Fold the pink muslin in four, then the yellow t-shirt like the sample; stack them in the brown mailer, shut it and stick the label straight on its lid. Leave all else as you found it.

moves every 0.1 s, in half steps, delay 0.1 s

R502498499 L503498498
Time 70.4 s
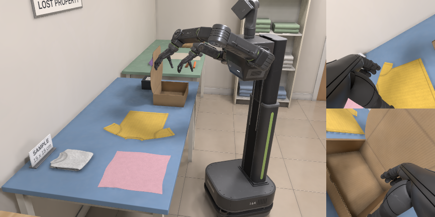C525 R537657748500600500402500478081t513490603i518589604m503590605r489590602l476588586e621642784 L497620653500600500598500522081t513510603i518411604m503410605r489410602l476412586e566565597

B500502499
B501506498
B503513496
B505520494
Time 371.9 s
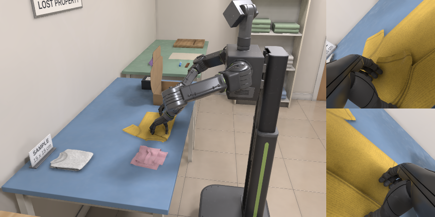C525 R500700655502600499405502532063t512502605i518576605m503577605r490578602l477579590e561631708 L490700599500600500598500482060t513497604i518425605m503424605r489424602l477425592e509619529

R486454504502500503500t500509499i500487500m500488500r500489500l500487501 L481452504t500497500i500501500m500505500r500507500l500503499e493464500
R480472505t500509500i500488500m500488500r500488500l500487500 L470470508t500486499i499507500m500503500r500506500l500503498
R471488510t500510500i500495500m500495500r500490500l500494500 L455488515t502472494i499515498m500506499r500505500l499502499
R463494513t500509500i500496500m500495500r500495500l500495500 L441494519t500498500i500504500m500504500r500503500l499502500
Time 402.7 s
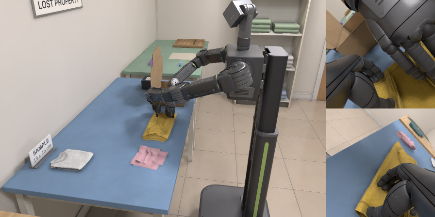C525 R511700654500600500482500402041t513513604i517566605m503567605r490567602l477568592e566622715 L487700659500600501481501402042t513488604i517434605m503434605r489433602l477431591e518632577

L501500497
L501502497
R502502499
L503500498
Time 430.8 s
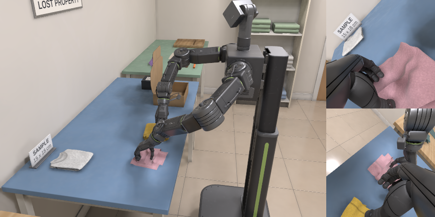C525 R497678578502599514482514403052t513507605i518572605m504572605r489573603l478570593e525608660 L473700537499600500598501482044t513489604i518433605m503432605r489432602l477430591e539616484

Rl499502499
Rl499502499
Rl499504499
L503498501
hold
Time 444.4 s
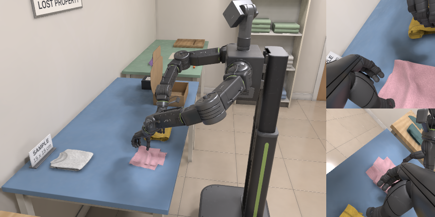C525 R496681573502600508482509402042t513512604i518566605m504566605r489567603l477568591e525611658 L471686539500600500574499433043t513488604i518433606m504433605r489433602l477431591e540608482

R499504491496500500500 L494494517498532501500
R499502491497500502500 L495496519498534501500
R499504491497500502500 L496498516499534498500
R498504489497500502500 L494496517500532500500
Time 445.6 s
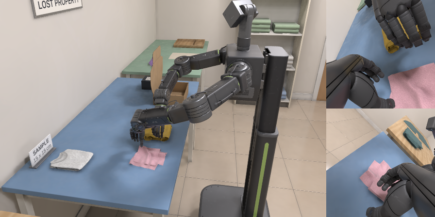C525 R493684566500600501482501402042t513512604i518566605m504566605r489567603l477568591e526619654 L467685548500600498523498403043t513488604i518433606m504433605r489433602l477431591e529612491

R493508476495500503500e509532476 L498504524500532500500
R492510475494500501500e510532473 L499506526498532501500
R494512474494500501500e510532471 L499508526497530499500
R493514476e512532470 L501508525498528501500
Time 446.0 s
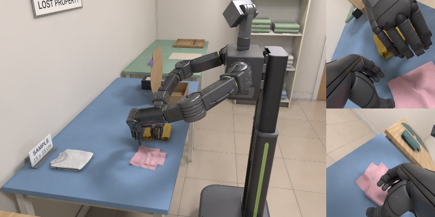C525 R492686562500600498482498402042t513512604i518566605m504566605r489567603l477568591e528624650 L466686552500600498503498400043t513488604i518433606m504433605r489433602l477431591e524614497

R494514478497500502500 L503510524498524501500
R493518481497500502500 L504514523498520501500
R494522482497500502500 L506520522498516501500
R496526486497500502500 L506526518499510498500
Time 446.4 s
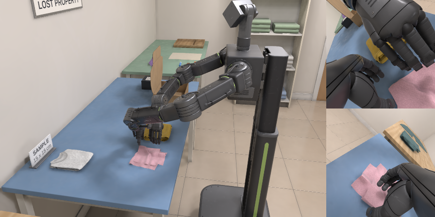C525 R490688558500600496482496402042t513512604i518566605m504566605r489567603l477568591e529629645 L466688556499600497488496401043t513488604i518433606m504433605r489433602l477431591e521616502

R496524489 L506528515499506498500
R499516494 L504518511500504500500
L504508507
hold
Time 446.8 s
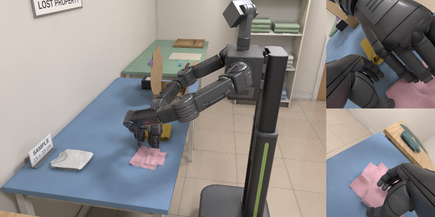C525 R489693555499600494482494402042t513512604i518566605m504566605r489567603l477568591e531632641 L467693559500600496482496402043t513488604i518433606m504433605r489433602l477431591e519619505

hold
L503498501
hold
Lt500502501i500497501m500499500r500501499
Lt500509501i501490501m500493501r500512495l501506500
Lt500516500i502486500m501485501r501529480l503524494
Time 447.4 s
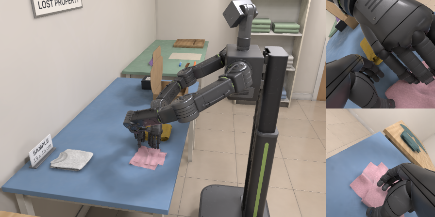C525 R489693555499600494482494402042t513512604i518566605m504566605r489567603l477568591e531632641 L467693559499600496482496402046t512490605i518431606m504433606r489434602l477431591e519619505

Lt500518499i502483498m502481500r502530465l505535476
Lt500514498i501488498m502485499r503519464l504528464
Ll502511468
Lr500501491l501501485
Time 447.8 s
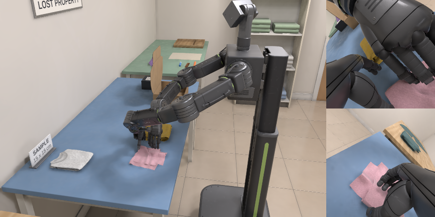C525 R489693555499600494482494402042t513512604i518566605m504566605r489567603l477568591e531632641 L467693559499600496482496402081t512509604i520412605m505412606r492467563l482468561e519619505

Lr500500495l501500495
Lr500499496l500499497
Rt500498500i500504501m500502500r500499499
Rt500491501i501511501m500507501r500487495l501495500 Ll500500499
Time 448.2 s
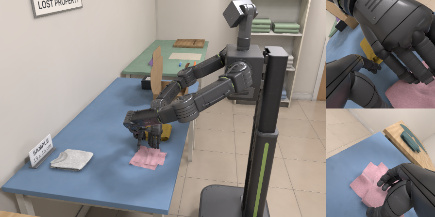C525 R489693555499600494482494402042t513512604i518567605m504566605r489567603l477568591e531632641 L467693559499600496482496402081t512511603i520412605m506411606r492466556l482467551e519619505

Rt500483500i502515500m501515501r501471480l503480495
Rt500481499i502517498m501519500r502470464l506465476
Rt500487498m501516499r503482463l504472464
Rl502488468 Ll500499500
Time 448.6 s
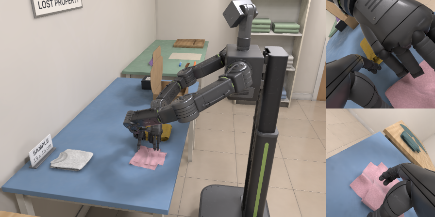C525 R489693555499600494482494402079t512493604i520585605m504584606r491535573l481537576e531632641 L467693559499600496482496402081t512511603i520412605m506411606r492466556l482468551e519619505

Ri500502500r500499492l500499483
Ri500501500r500500495
Rl501500497
hold
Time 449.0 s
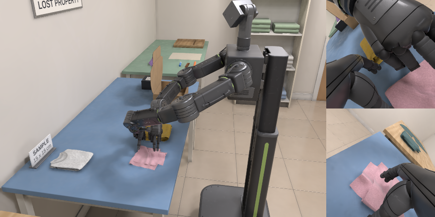C525 R489693555499600494482494402081t512490603i520589604m505590605r492533557l482532551e531632641 L467693559499600496482496402081t512511603i520412605m506411606r492466556l482467551e519619505

Rt500507501i500498500m500497500 Lt500497501i500503501m500502500
R501500502t500512501i500493500m500491500 Lt500492502i500508501m500508500
Rt500515501i500489500m501488500 L503500501t500488501i500512500m500511499
R498502501t500512500m501488500 L503502501498500501500t500488500m500511499
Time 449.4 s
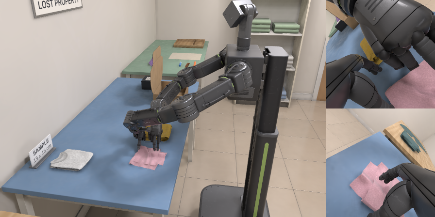C525 R488693555499600494482494402071t513499605i519581606m505584605r492533555l482533550e531632640 L467693559499600496482496402076t513506605i519418607m506416606r492466556l482467551e519619505

R498502501t500511500i500491499m500488500 L503504501t500490499i501504498m500512500
R499504503t500507500m500489500 L503504501t500490499i501506499m500511500
R499504503i500495500m500495500 L503504501t500493500i500505500m500505500
R499504503t500502500i500499500m499500500 L503504501t500495500i500506500m500504500
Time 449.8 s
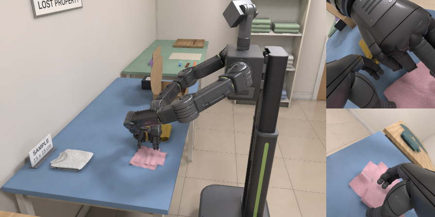C525 R488694555499600494482494402046t513511605i519571605m505569605r492533555l482533550e532632640 L467694559499600496482496402050t513492604i520428605m506431605r492466556l482467551e519619505

R501506502t500507499i500497500m500499499r500501499 L503504501t500497500i500501500m500501500l500500499
R504506502t500500499m500498500r500501500 L503506501t501489499i500505500m500506499r500500498l500500498
R504506502t500503500i500497500m500497500 L501506502t500498500i500502500m500501500r499500500l500501500
R503506501t500497500r500500501 L501506502t500502500r500500501
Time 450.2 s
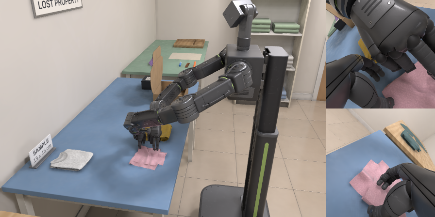C525 R487695555499600494482494402040t513514604i519568605m505568605r492534555l482533550e532633639 L467695559499600496482496402037t513484604i520433605m506435604r492466555l482467549e519620506

R501506502 L503506501r500500501l500500501
R503506501t500497500 L503506501
R503504501 L503506501
R503504501
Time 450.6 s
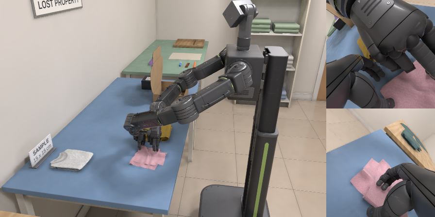C525 R487697555499600494482494402041t512512604i519566605m505566605r492534556l482533550e533634638 L467697559499600496482496402042t513488604i520433605m506433605r492466556l482467550e519621506

L503502501
R504502502
hold
hold
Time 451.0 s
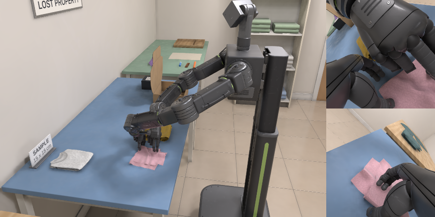C525 R487698555499600494482494402042t512512604i519566605m505566605r492534556l482533550e533634638 L467698559499600496482496402042t513488604i520433605m506433605r492466556l482467550e519621506

hold
R503502501 L504502502
R503504501500502500500 L504506502
R503508501 L504510502
R504508502 L503510501
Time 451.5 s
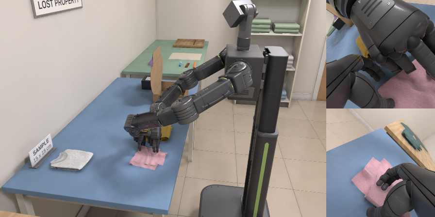C525 R487699555499600494482494402042t512512604i519566605m505566605r492534556l482533550e533635637 L467698559499600496482496402042t513488604i520433605m506433605r492466556l482467550e519622507

R504508502 L503510501
R504508502 L504508502
L504506502
hold
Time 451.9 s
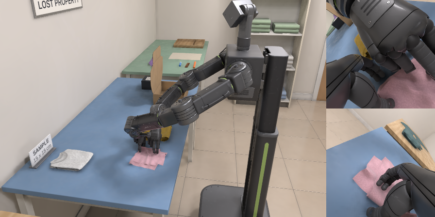C525 R487700555499600494481494402042t512512604i519566605m505566605r492534556l482533550e534636637 L467700559499600496482496402042t513488604i520433605m506433605r492466556l482467550e519623507

hold
L501498502
hold
Lt500500501
hold
R504500502 L503500501
hold
L503502501
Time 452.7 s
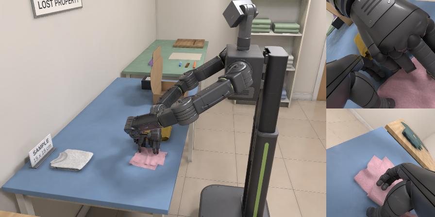C525 R487701555499600494481494402042t512512604i519566605m505566605r492534556l482533550e534636636 L467701559499600496482496402042t513488605i520433605m506433605r492466556l482467550e519623508

R501500502 Lt500501500
R501502502
hold
hold
hold
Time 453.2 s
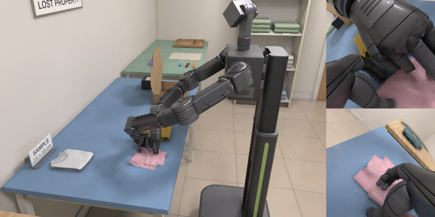C525 R487701555499600494481494402042t513512604i519566605m505566605r492534556l482533550e534636636 L467701559499600496482496402043t513488605i520433605m506433605r492466556l482467550e519623508

R503500501t500505500i501495500m500495500 Lt500495499i500505500m500505500
R502500496 L501502497
R501500495i500495500m500496500 L501502495t500495500i500505500m500505500
R502500492t500504500i500496500m500496500 L500500493t500496500i500505500m500504500
R502500492t500504500i500496500m500496500 L502500492500500500500t500496500i500505500m500504500
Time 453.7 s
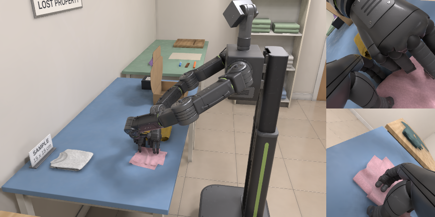C525 R487701555499600494481494402034t513515604i520562605m505562605r492534556l482533550e534636635 L467701558499600496482496402035t513484604i520437605m506438605r492466556l482467550e519624508

R502500492i500496500m500496500 L500500493t500496500i500505500m500504500
R501500495498500501500t500504500i500496500m500496500 L500500493t500496500i500505500m500504500
R501500495t500504500i500496500m500496500 L500500493i500505500m500504500
R500500493t500505500i500496500m500496500 L500502493t500496500i500505500m500504500
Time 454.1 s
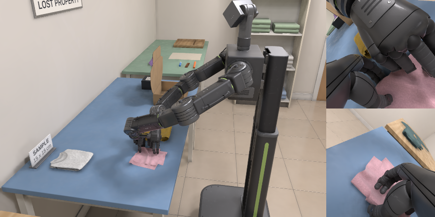C525 R487701553499600494482494402028t513516604i520557605m505557605r492534556l482533550e535636633 L466701557499600496482496402024t513480604i520442605m505443605r492466556l482467550e519624507

R502502492t500505500i500496500m500496500 L500502493i500505500m500505500
R502500492t500505500i500496500m500496500 L502502492t500496500i500505500m500505500
R500500493t500505500i500496500m500496500 L501502490t500496500i500506500m500505500
R500502493t500506500i500496500m500496500 L501502490t500496500i499507499m500505500
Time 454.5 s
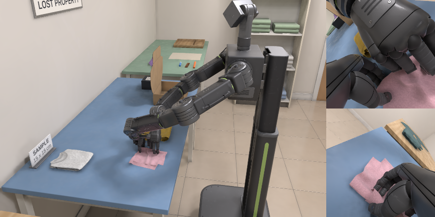C525 R487701552499600494481494402019t513520605i520552605m505552605r492534556l482533550e535636631 L466701556499600496482496402016t513476604i520447606m505449605r492466556l482467550e520624507

R500502493t500506500i500496500m500496500 L499502491t500496500i499507499m500505500
R500500493t500506500i500495500m500495500 L499502491t500495500i499507499m500505500
R501502495t500507499i500495500m500495500 L500502493t500495500i500507500m500505500
R502502496t500508499i500495500m500495500 Lt500494500i500507499m500505500
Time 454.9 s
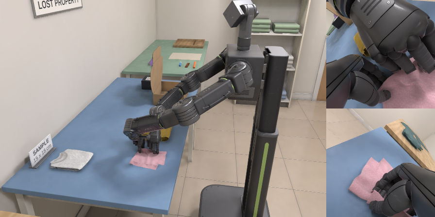C525 R487701550499600494481494402011t512523605i520547605m505547605r492534556l482533550e536636629 L466701555499600496482496402007t512473605i520451606m506455605r492466556l482467550e520624507

Rt501508499i500494499m500495500 L502504496t500493500i499502499m500506500
Ri500494499m500495500 L501504497t501490497i498508497m499505497
Rt501502500m500494500 Lt503476490i496515494m498511493r500500498l501500498
R503502501t502518494i497494497m500493496r500500499 L502502499t505465481i494520491m497518488
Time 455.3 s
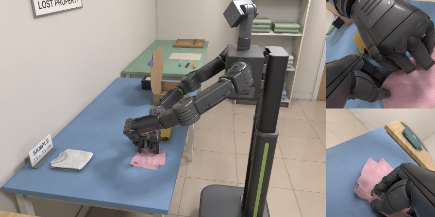C525 R487701550499600494481494402003t512526605i521541605m505542606r492534556l482533550e536636629 L466701554499600496482496402002t512471606i520455606m506457607r492466556l482467550e520624506

R503502501t504533486i495489494m499487491r500500497l500500498 L503502501t505462478i492519491m497519488r500500497l501500498
Rt506542478i494485492m497483488 Lt505462478i492517492l501500498
Rm497484489l501500498 Li493518491r500500498
Rr500500498l501500498 Li493518490r500500498l500500498
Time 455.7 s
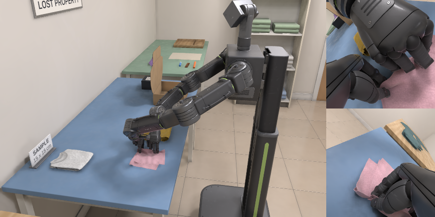C525 R486701550499600494481494402000t512528605i520538604m505540605r492534553l482533548e536636628 L466701554499600496482496402000t512470605i520459605m506459606r492466553l483467548e520624506

Rm497483489r500500498 Lr500500498l500500498
R501498502r500500498l500500498 L500500500m497519487r500500498l500500498
Rt506540478r500500498l500500498 Lr500500498l500500498
Ri493484491r500500498 Lr500500498
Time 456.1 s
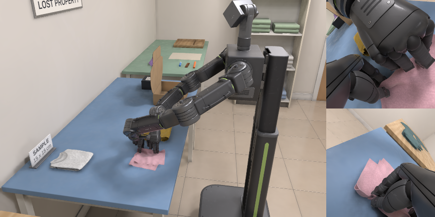C525 R486700550499600494481494402000t512528605i519538604m506540605r492534551l483533546e536636629 L466701554499600496482496402000t512470605i521459605m506458606r492466550l482467545e520624506

R503500501m497482489r500500498l500501498 L500500500r500499498l500499499
Rr499501498 L501500497l500499499
Rt506541477m497482488
Rl500501499 Lr500499499l500499499
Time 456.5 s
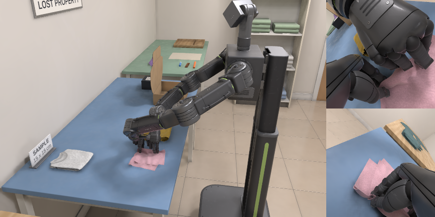C525 R486700550499600494481494402000t512527606i520538604m505539605r492534549l482533544e536636629 L466701554499600496482496402000t512469605i521458605m506457607r492466548l482466544e520624506

Rr500501499
hold
Rr500501499l500501500 Lr499499499
Rr500501499
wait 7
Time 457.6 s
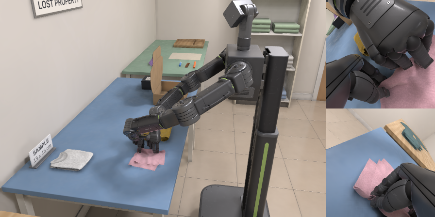C525 R486700550499600494481494402000t512527606i520537604m505539605r492536547l482535543e536636629 L466701554499600496482496402000t512470605i521458605m506457607r491464547l482465543e520624506

hold
hold
hold
hold
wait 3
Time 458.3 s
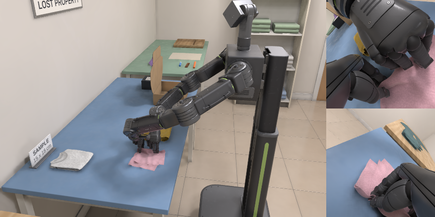C525 R486700550499600494481494402000t513527606i520537604m505538604r492536547l482535543e536636629 L466701554499600496482496402000t512470605i521458605m506457607r491464547l482465543e520624506

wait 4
Rt505539480i494486493m498486491 Lt505465481i493517491m497519488
Rt504534484i495489494m498488493 Lt504470486i494515493m497516490
Rt503530487i496491495m498490494 Lt504473488i495513494m498514491
Rt503528489i497492496m499492495 Lt503476491i495512495m498513493
Rt502525491i497492496m499492496 Lt503478491i496511495m498512493
Rt502524492m499493497 Lt503479493i496509496m499511494
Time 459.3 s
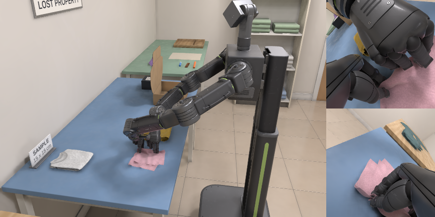C525 R486700550499600494481494402000t513527606i519539604m505538604r492536547l482535543e536636629 L466701554499600496482496402000t511470605i521459605m505457607r491464547l482465543e520624506

Rt502522492i499492496 Lt503480493
Rt502522493i499492497m500494497
Rt502521493i498493497 Lt504481494i499508497
Ri497494497 Lm501510495
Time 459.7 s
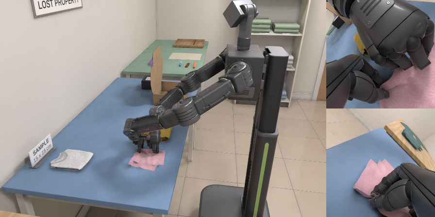C525 R486700550499600494481494402000t513527606i521538604m504538605r492536547l482535543e536636629 L466701554499600496482496402000t510471605i519460605m503457607r491464547l482465543e520624506

Rt501520493
Lt503482494i497507497
Ri497495498
hold
R504498502 L503498501
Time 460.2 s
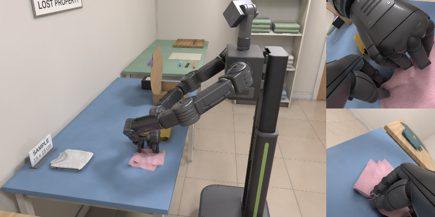C525 R486700550499600494482494402000t513527606i521538604m504538605r492536547l482535543e536636629 L466701554499600496482496402000t511471605i521460605m505458607r491464547l482465543e520624506

R504494502 L503494501
R504488502m500495497 L503488501
R504478502 L502478499
R504470502 L503470501
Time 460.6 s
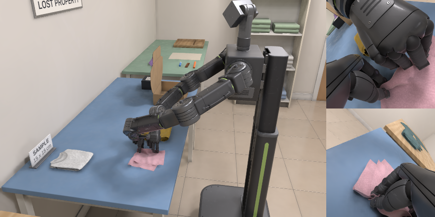C525 R486699550499600494481494402000t512528606i520538604m503538605r492536547l482535543e535635629 L466700554499600496482496402000t511471606i521460605m505458607r491464547l482465543e520623506

R504464502501500502500t502519494 L503464501
R503464501504498502500 L502464499503500501500
R503462501 L503462498504500502500
R504464500505500504500 L503462498505500504500
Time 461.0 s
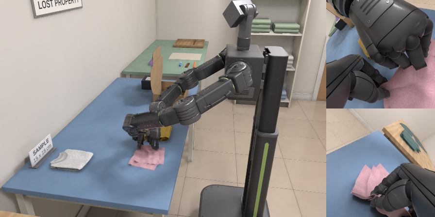C525 R486694550498600495482495402000t512528606i520538604m502538605r492536547l482535543e533633632 L466694553499600497482496402000t511471606i521460605m505458607r491464547l482465543e521621504

R504464500505500504500 L503462498503500505500
R504464500505500504500 L502464499503500505500
R503464498505500504500 L502464499503500505500
R503466498505500504500 L502466499505500504500
